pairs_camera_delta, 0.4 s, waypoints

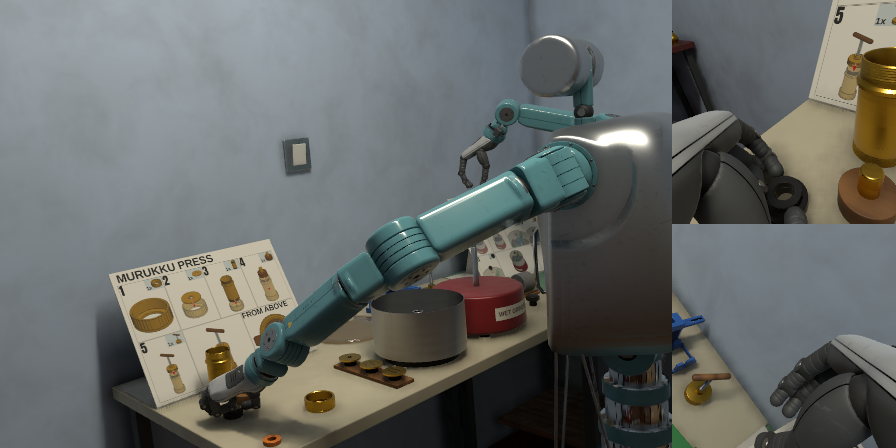R 407 -120 1996, 10 99 14, -82 0 57, 26, tips 15 27 124, 21 67 125, 4 67 125. L -200 362 1316, -3 76 65, 98 -12 18, 20, tips 17 -21 107, 17 -69 108, 6 -44 68. Base. Camera 528, -10 -99 -14

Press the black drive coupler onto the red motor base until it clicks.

R: position x=+0 y=+0 z=+0 thumb thumb_x=+0 thumb_y=+0 thumb_z=+0 index index_x=+0 index_y=+0 index_z=+0 middle middle_x=+0 middle_y=+0 middle_z=+0 | L: position x=+1 y=-7 z=-1 grip=-15 thumb thumb_x=+0 thumb_y=-11 thumb_z=-4 index index_x=+2 index_y=+12 index_z=-5 middle middle_x=+0 middle_y=+0 middle_z=-4
